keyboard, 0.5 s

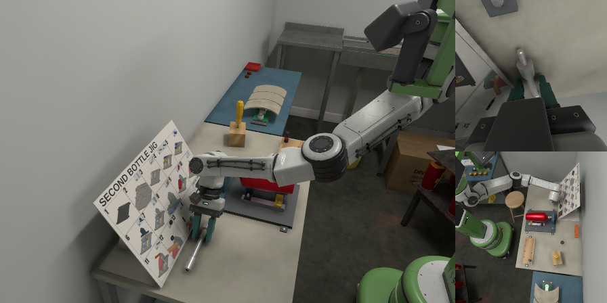R -45 778 670, -14 87 -48, 96 0 -28, 34. Base. Camera 797, 2 57 82, 100 -4 0

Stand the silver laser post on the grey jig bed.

> x34
